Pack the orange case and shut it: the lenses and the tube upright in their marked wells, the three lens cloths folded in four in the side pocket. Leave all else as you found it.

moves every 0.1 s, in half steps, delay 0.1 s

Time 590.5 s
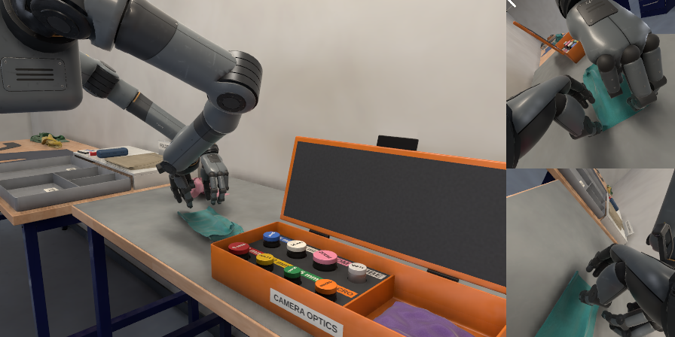C512 R454585534517597515450495586040t517518624i526575624m506575625r487540567e495500435 L472587545499600495450504587040t517481624i526425624m506425624r487459567e391498550

R499502498 L499502498
R499506498 L499506498
R497510499 L498510497
R496512500 L496510498
R497516502 L496514498
R498520501 L497516499
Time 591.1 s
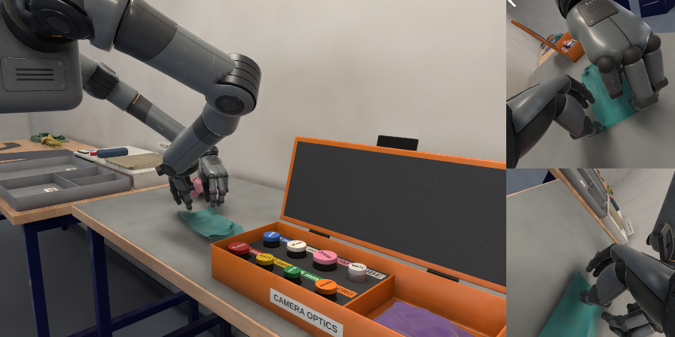C512 R454588534517597515450495587040t517518624i526575624m506575625r487540567e494503435 L471589544499600495450504587040t517481624i526425624m506425624r487459567e391499549

R497520499 L499518498
R499520498 L499518498
R500518500 L499516498
R500516500 L500512500
R500510500 L500510500
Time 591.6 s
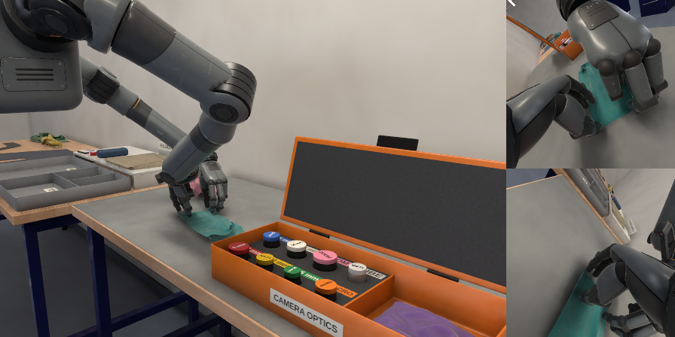C512 R453593534517597515450495587040t517518624i526575624m506575625r487540567e492506435 L471594544499600495450504587040t517481624i526425624m506425624r487459567e393503546

R499510498 L500508500
hold
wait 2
R503502501
R503504501
Rt501501500
